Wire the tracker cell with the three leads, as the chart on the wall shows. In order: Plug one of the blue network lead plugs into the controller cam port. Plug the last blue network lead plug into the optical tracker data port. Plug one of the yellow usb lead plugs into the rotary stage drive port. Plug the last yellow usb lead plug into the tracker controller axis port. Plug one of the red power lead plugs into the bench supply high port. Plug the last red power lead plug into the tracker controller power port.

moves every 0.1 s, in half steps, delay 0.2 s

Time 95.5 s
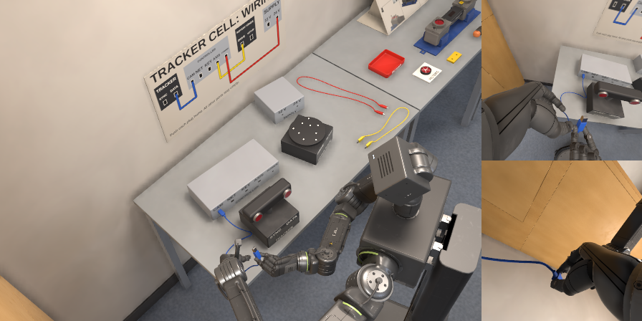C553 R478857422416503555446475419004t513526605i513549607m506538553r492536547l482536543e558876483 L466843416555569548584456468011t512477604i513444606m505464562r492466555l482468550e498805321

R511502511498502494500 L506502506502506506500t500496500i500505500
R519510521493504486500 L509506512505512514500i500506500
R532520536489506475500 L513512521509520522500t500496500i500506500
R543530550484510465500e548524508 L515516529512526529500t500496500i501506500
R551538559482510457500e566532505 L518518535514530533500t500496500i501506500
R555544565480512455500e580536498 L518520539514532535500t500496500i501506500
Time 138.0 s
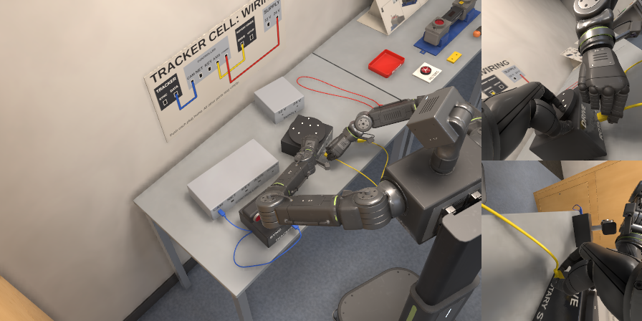C553 R546907555455584530446501416003t513529604i513552605m505538553r491536547l482535543e644840553 L530892555510588546481547414010t513477605i513445605m506464562r492466556l482467550e491837452

hold
R500500498500500498500 Lt500494499i500504500
R498500498498500498500
R496500500498500496500 Lt500494500
R494500502 Lt500496500i500504500
R492500502 Lt500497500i500504500
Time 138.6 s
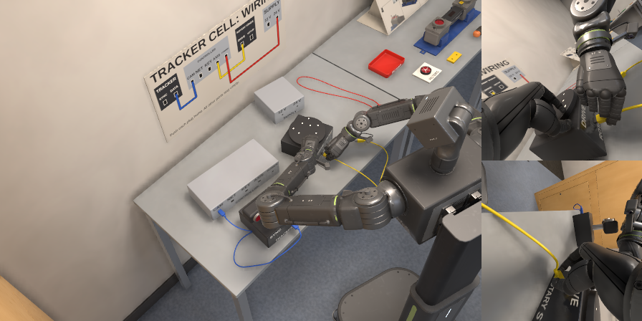C553 R545907554456585529446501416003t513529604i513552605m505538553r491536547l482535543e643840553 L531892555510588546481547414004t513472604i513448605m506464562r492466556l482467550e491837452

R492498502 Lt500496500i500504500
R494498502 Lt500496500i501505500
R494498502 Lt500496500i501504500
R494496502 L502498500t500496500i501505500
R492496504 Lt500498499i500503499
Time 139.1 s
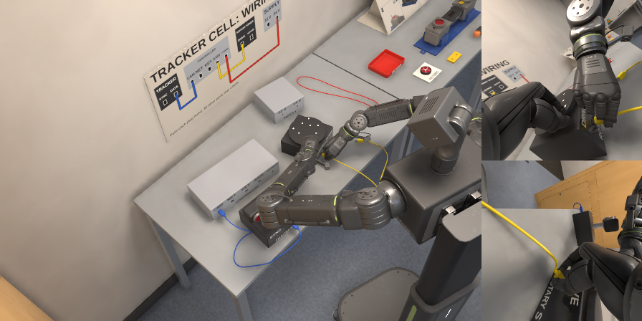C553 R544907555457586529446502416003t514529604i513552605m505538553r491536547l482535543e641841552 L531892555510588546481547414000t513467605i514454605m506464562r492466556l482467550e491837452

Lt501491497i501509497m500500499r500500499l500500499
Lt502483493i503517492m500500497r500500497l500500498
Lt501490497i501508497l501500498
Lt501493499i501504499m500500497l501500498
Rt498517493 Lt501494498m500500497r500500498l500500498
